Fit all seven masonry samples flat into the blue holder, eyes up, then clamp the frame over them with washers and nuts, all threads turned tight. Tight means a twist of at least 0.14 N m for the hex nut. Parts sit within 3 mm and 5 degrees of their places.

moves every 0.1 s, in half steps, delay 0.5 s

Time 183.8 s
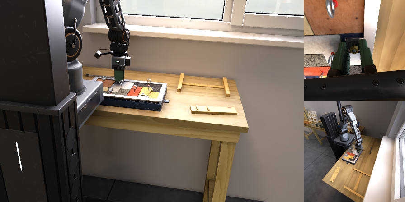C525 R464614549500600499508501600021e444491513

R500500500500526500500
R500500500500552500500
R500500500500580500500
R500500500500602500500
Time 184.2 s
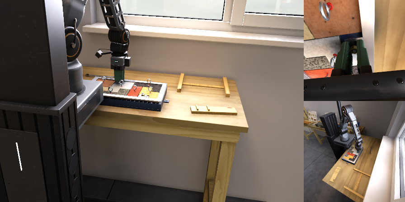C525 R464614549500600499513501599012e444491513

R500500500500610500500
R500500500500612500500
R500500500500612500500
R500500500500612500500
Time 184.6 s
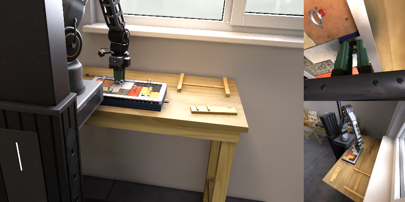C525 R464614549500600499540501592012e444491513

R500500500500614500500
R500500500500614500500
R500500500498612501500
R500500500498612501500
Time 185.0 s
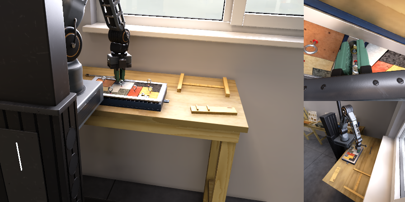C525 R464615549500600500595500532012e444491513

R500500500500612500500
R500500500500612500500
R500500500500612500500
R500500500500612500500
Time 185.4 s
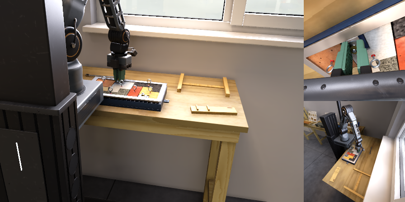C525 R464615549500600500586500449012e444491513

R500500500500612500500
R500500500500612500500
R500500500500614500500
R500500500500612500500
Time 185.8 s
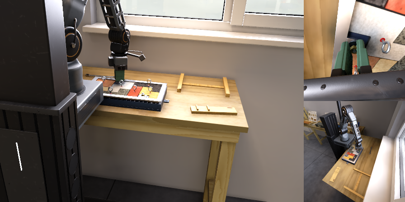C525 R464615549499600499519500402012e445491513

R500500500500612500500
R500500500498610501500
R500500500498592501500
R500500500500568500510
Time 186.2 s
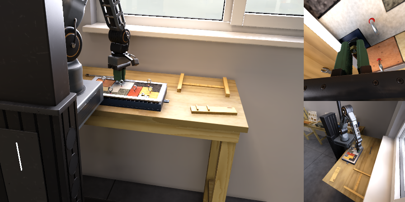C525 R464615549499600500439499421012e445491513

R500500500500536500509
R500500500500512500500
hold
R500500500500496500500
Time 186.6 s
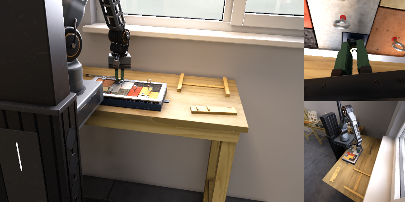C525 R464615549499600500400499492012e445491513

R500500500500474500500
R500500500500446500500
R500500500500416500500
R500500500500396500500
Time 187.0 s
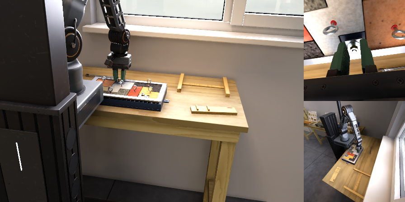C525 R464615549499600500401499516022e445491513

R500500500500388500500
R500500500500386500500
R500500500500386500500
R500500500500386500500
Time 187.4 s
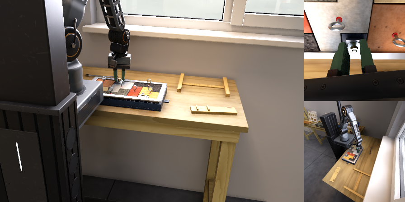C525 R464615549499600500401499487021e445491513

R500500500500386500500
R500500500500386500500
R500500500501386502500
R500500500501386502500
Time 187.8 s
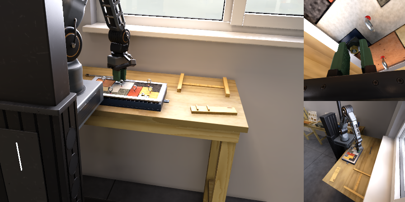C525 R464615549499600499444499417021e445491513

R500500500500386500500
R500500500500386500500
R500500500500388500500
R502500499500386500500
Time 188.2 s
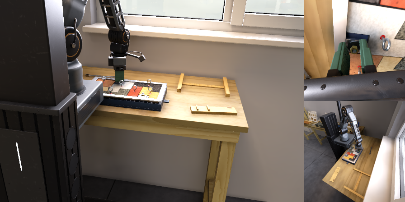C525 R464615549500600499527499404021e445491513

R500500500500386500500
R500500500501386502500
R500500500501386502500
R500500500502386499500
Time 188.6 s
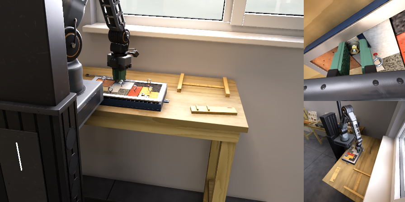C525 R464615549499600499591500458021e445491513

R500500500502386499500
R500500500500386500500
R500500500500386500500
R500500500500390500500
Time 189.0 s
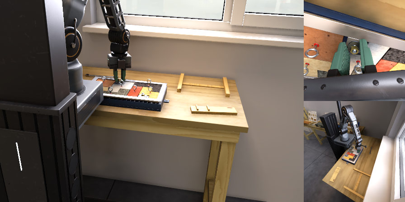C525 R464615549499600499591501542021e445491513

R500498500500406500500
R500500500500430500500
R500500500500462500500
hold
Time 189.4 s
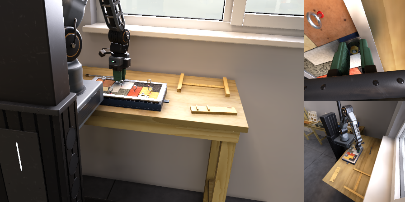C525 R464615549500600500527501596021e445491513

hold
R500500500500502500479
hold
R500500500500500500500
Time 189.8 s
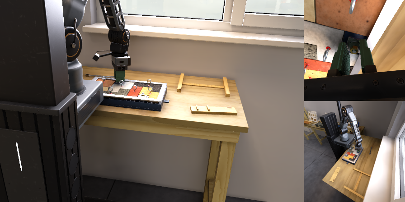C525 R464615549500600500465500594021e445491513

hold
hold
hold
R500500500500504500500
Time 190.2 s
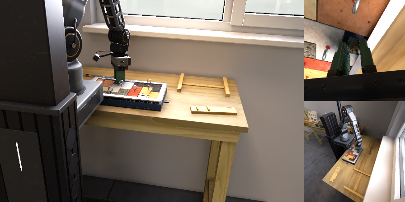C525 R464615549500600499464500593020e445491513

R500500500500526500500
R500500500500554500500
R500500500500582500500
R500500500500604500500
R500500500500612500500
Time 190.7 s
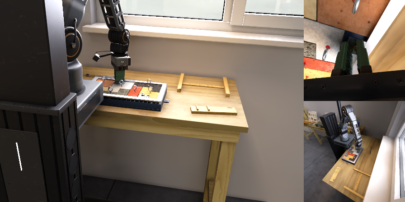C525 R464615549500600499464500593012e445491513

R500500500500614500500
R500500500500614500500
R500500500500614500500
R500500500500614500500
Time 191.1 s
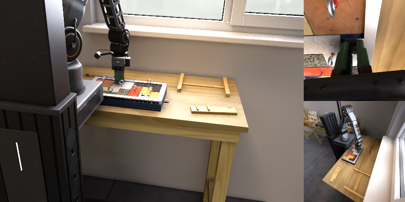C525 R464615549500600499511501599012e445491513

R500500500498616501500
R500500500498616501500
R500500500500614500500
R500500500500614500500
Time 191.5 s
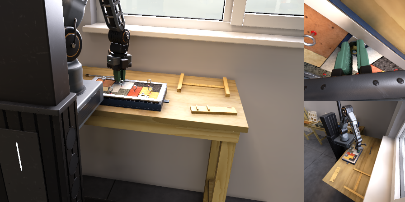C525 R464615549500600500583501556012e445491513

R500500500500614500500
R500500500500614500500
R500500500500614500500
R500500500498614501500
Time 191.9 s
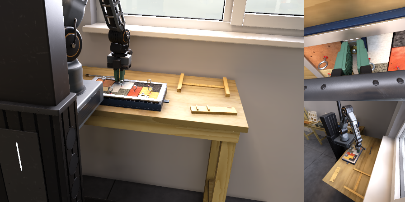C525 R464615549499600499596500473012e445491513

R500500500498616501500
R500500500500616500500
R500500500500614500500
R500500500500614500500
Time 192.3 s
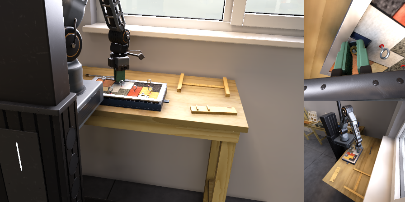C525 R464615549499600500542500409012e445491513

R500500500499614498500
R500500500498614501500
R500500500500612500500
R500500500500594500500
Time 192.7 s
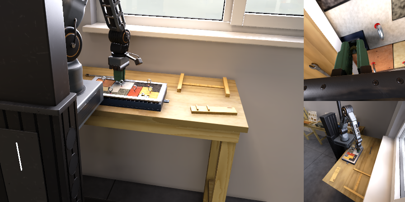C525 R464615549499600500457499410012e445491513

R500500500500568500510
R500500500500538500509
hold
hold
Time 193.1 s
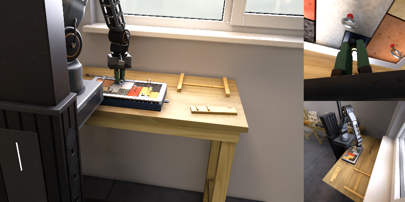C525 R464615549499600500404499473012e445491513

R500500500500496500500
R500500500500474500500
R500500500500446500500
R500500500500416500500
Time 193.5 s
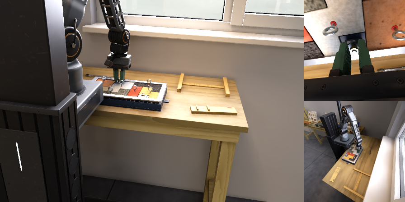C525 R464615549500600500401500516021e445491513

R500500500500396500500
R500500500500388500500
R500500500500386500500
R500500500500386500500
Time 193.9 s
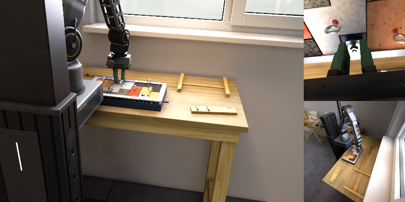C525 R464615549500600500400500503021e445491513

R500500500500386500500
R500500500500386500500
R500500500500386500500
R500500500500384500500
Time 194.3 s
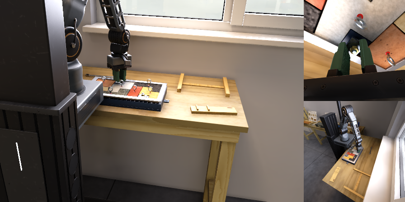C525 R464615549499600500427499432021e445491513

R500500500500386500500
R500500500500386500500
R500500500500386500500
R500500500500386500500
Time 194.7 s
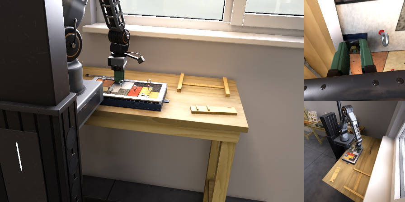C525 R464615549500600500505500400021e445491513

R500500500500386500500
R500500500500386500500
R500500500500386500500
R500498500500386500500
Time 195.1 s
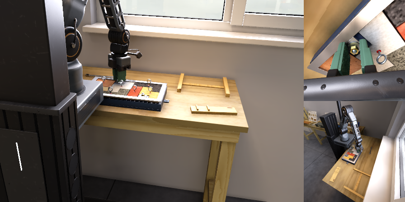C525 R464615549500600500579500439021e445491513

R500498500500386500500
R500500500500386500500
R500500500500386500500
R500500500500386500500
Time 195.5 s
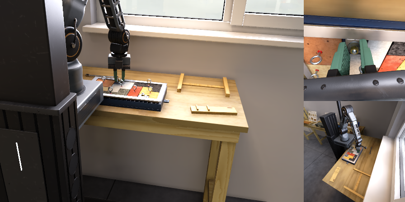C525 R464615549500600500598500521021e445491513

R500500500500390500500
R500500500500408500500
R500500500500432500500
R500500500500462500500
